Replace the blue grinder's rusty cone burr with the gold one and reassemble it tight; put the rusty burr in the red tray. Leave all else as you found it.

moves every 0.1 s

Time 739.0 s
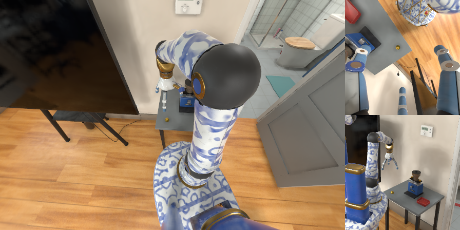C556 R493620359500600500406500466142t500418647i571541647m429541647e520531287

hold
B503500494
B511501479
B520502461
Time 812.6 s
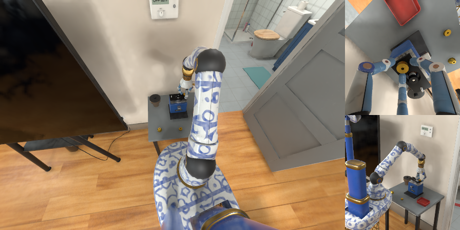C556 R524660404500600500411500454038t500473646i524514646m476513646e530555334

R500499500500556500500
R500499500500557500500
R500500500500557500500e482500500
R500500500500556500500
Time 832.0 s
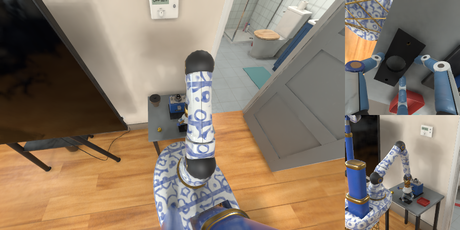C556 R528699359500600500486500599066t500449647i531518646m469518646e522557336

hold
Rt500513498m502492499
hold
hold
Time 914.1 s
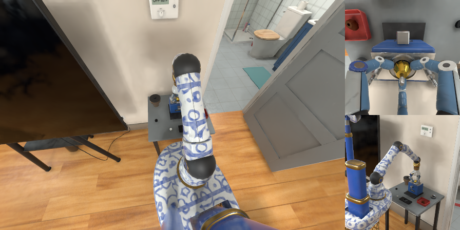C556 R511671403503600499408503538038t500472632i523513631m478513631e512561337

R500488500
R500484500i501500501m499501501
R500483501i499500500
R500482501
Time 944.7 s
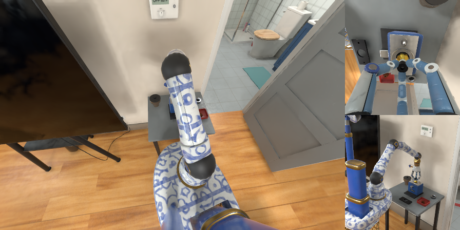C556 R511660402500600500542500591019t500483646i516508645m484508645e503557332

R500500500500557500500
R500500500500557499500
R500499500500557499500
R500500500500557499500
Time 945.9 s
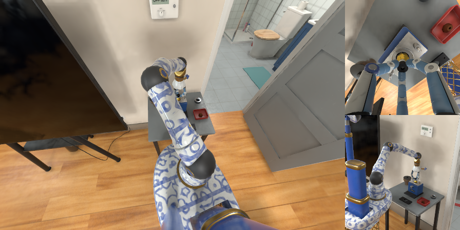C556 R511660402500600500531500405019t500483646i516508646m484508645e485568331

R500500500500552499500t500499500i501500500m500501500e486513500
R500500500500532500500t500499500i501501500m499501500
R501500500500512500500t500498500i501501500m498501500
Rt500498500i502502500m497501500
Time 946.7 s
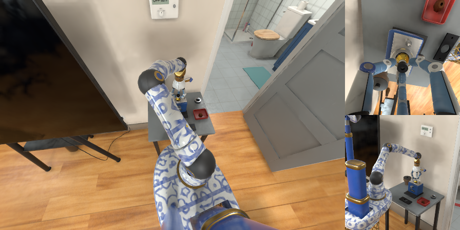C556 R511660402500600500492500400034t500475646i522512646m478512646e482571331

R500499500500451500500i501501501
R500499500500444501500
R500499500500443501500e512489500
R500500500500443500500
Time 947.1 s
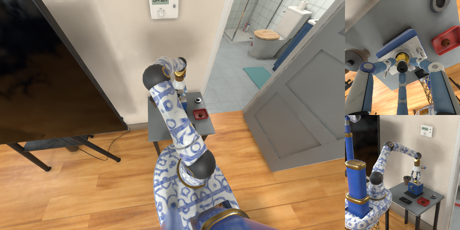C556 R511660402500600499566500425036t500474647i523513647m477513647e487567331

R499500500500443500500
R500500499500443500500
R500499500500443501500
R500499500500443501500
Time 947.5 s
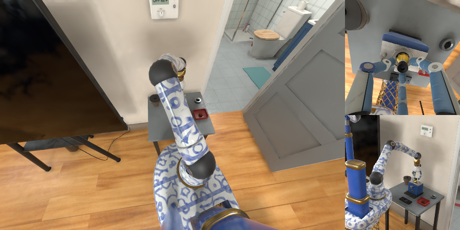C556 R511660403500600500600500499036t500474647i523513647m477513647e493562331

R500499500500443501500
R500499500500443500500
R500500500500443500500e512495501
R500500500500443500500
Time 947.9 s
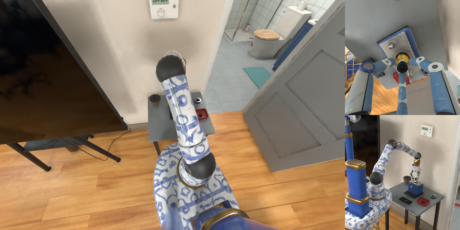C556 R511660403500600500568500573036t500474647i523513647m477513647e499559331

R501500500499443500500
R501499500499443501500
R500499500500444501500
R500500500500443501500
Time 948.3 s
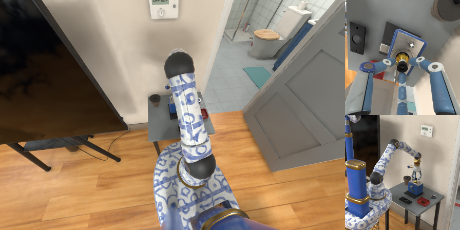C556 R511660403500600500491500600036t500474647i523513647m477513647e506557332

R500500500500443500500
R500500500500443500500
R500499499500443500500
R500500500500443500500
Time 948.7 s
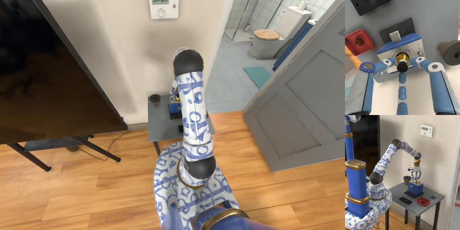C556 R511660402500600500420500560036t500474647i523513647m477513647e513555332

R500500500499443500500
R500500500499444500500e512500502
R500499500500443501500
R500499500500443501500
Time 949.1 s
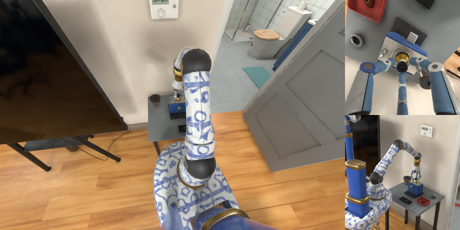C556 R511660403500600500402500481036t500474647i523513647m477513647e519555333

R501500500500443500500t500505500i495497500m504498500
R500500500500443500500t500511500i491495500m509495500
R500500500500452500500t500503499i496498499m504498499
R500500500500473500500t500501500m501499500
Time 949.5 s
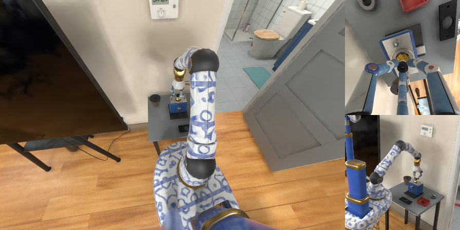C556 R511660403500600500440500420024t500480646i517510647m483510646e525555334

Rt500504500i499499500m501500500
Rt500506499i494496498m506497498
Rt500509496i488493495m511494495
R500500500500509500500
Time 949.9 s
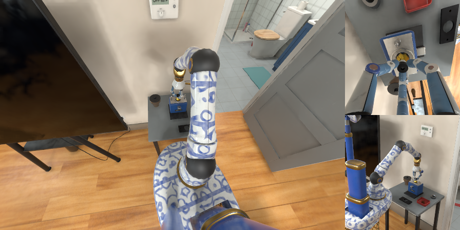C556 R511660402500600500441500419019t500483646i516510646m485509646e525555334

R500499500500530500500i490494495m508495496
R500499500500549500500
R500499500500556500500t500508497i489494495m509494496
R500499500500557500500t500509496i488493494m510493495e482499497
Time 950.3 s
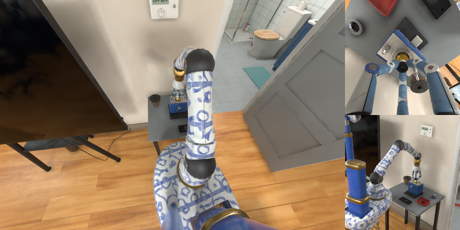C556 R511660402500600499403500475019t500483646i516509646m485509646e521555334

R500499500500557500500t500510496i486492493m511492494
R500499500500557499500
R500499500500557499500
R500499500500557499500m510492494
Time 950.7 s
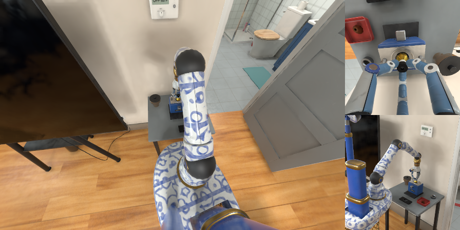C556 R511660402500600499411500546019t500483646i515509646m485509646e514555333

R500499500500557500500
R500499500501557500500
R500499499500557499500
R500499499500557499500
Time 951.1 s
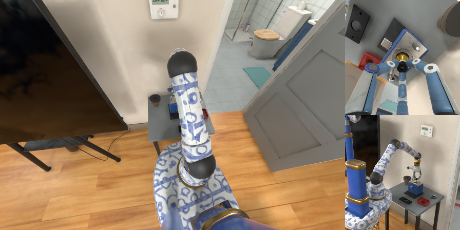C556 R511660402500600499485501599018t500483646i515509646m485509646e508556332

R500499500500557500500
R500499500501557500500e482505498
R500500500500557500500
R500499499500557499500
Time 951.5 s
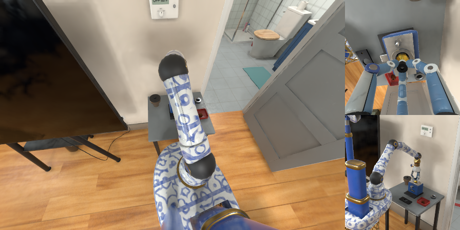C556 R511660403500600499563501578018t500483646i515509646m485509646e501558332

R500499500500557499500i488492493m511492494
R500499500500557499500
R500499500500557500500
R500500500501557500500
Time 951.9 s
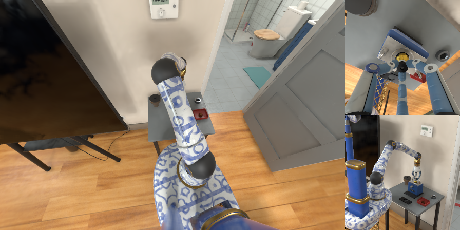C556 R511660402500600499599500516019t500483646i515509646m485509646e495561332

R500499500500557499500
R499499500500557499500
R499500500500557499500e482511499
R500499500500557500500t500510495i489491493m511491494
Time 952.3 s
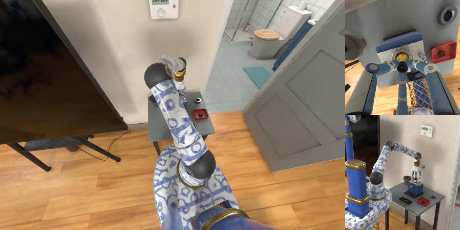C556 R511661402500600499571500430019t500483646i515509646m485509646e488565331

R500499500500557500500
R500499500500557499500t500506497i493494496m506494496
R500499500500557499500t500501500i498499500m501499500
R500499500500548500500t500499500i500501500m499500500e488512500
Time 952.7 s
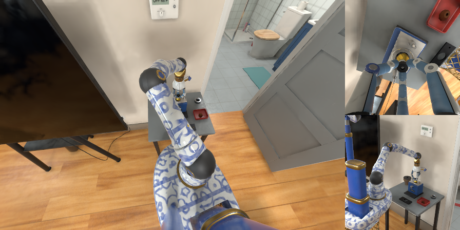C556 R511661402500600500497500400021t500482647i516509647m485510646e483570331

R500500500500527500500t500499500i500501500m498501500
R500500500500509500500t500498499i501501499
Rt500497500i502502500m498501500
Rt500493500i506504499m494503500
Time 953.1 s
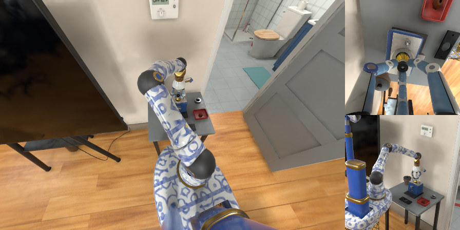C556 R511661402500600500482500402024t500480646i518510647m483510646e481572331

Ri505503500
hold
R500500500500497500500
R500500500500479500500t500499500
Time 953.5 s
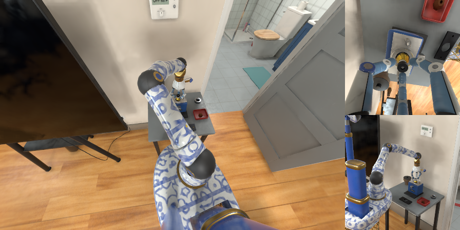C556 R511661402500600500487500401036t500474646i522513646m478513646e481572331

R500500500500458500500
R500500500500446500500
R500499500500443500500
R500499500500443500500
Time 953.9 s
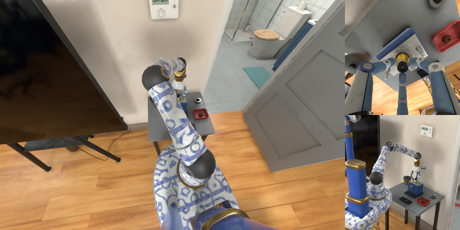C556 R511661402500600499560499420036t500473646i522513646m477513646e486567331

R501499500500443500500
R500500500500443501500e513491500
R500500500500443501500
R500500500500443501500
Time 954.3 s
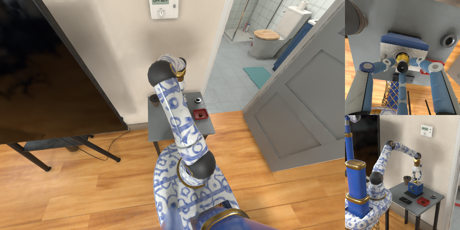C556 R511661402500600500600500491036t500473646i522513646m477513646e492563331

R500499500500443500500
R500499500500443500500
R500499500500443501500
R500500500500443501500
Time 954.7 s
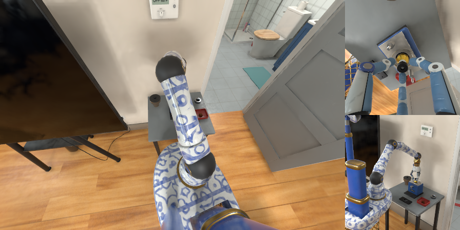C556 R511660403500600500574500568036t500473646i522513646m477513646e499559331

R500500500500443500500
R500500500500443500500e512496501
R501499500499443500500
R500500500499444500500
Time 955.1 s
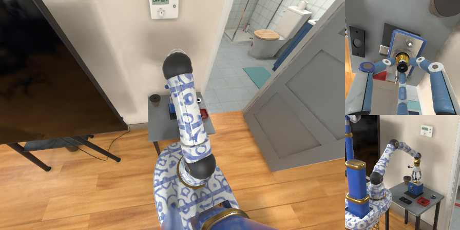C556 R511660402500600500499500600036t500473646i522513646m477513646e505557332

R500500500500443501500
R500499500500443501500
R500499500500443500500
R500500500500443500500
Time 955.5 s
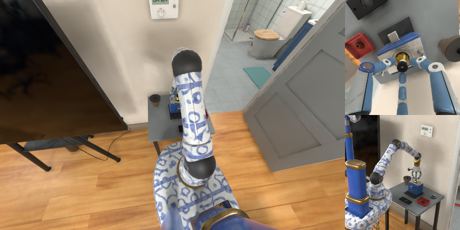C556 R511660403500600500425500566036t500473646i522513646m477513646e512556332

R500500500499444500500
R500500500499444500500
R500500500500443501500
R500499500500443501500
